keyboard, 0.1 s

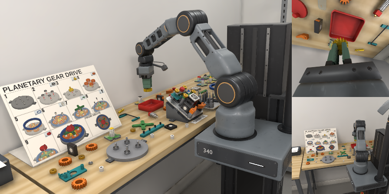R -16 364 1385, 0 100 0, -28 0 -96, 12. Base. Camera 482, -2 29 96, 100 7 0

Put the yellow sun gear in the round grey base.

> a1 s10 x12
